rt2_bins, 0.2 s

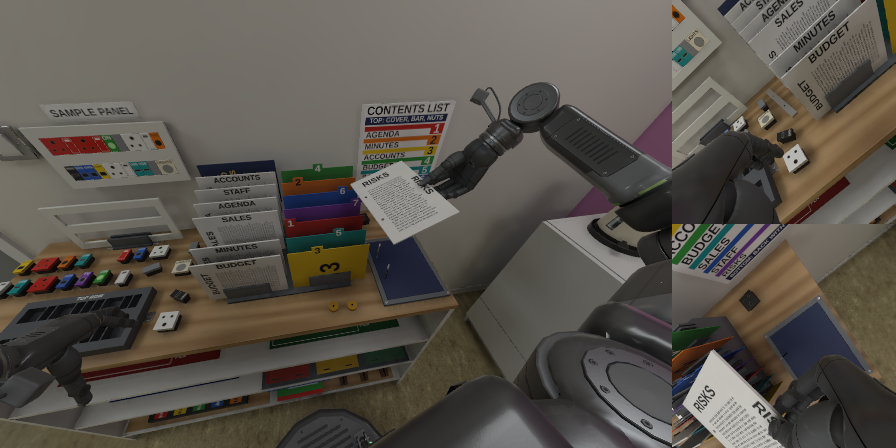R 393 -405 303, 12 93 -36, 24 -38 -89, 0, tips 16 40 124, 21 54 126, 4 51 124, -12 48 121, -27 49 110. L 359 268 144, 0 0 -100, -94 34 0, 96, tips 15 12 123, 21 -106 124, 4 -106 125, -13 -107 122, -28 -104 102. Base. Camera 75 -36 580, 67 -31 -67, -41 -91 1

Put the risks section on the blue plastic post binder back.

0 118 99 118 147 141 111 255 128 128 128 128 128 128 128 128 128 128 128 128 128 128 128 128 128 128 128 128 128 0 128 128 128 128 128 128 128 128 128 128 128 128 128 128 128 128 128 128
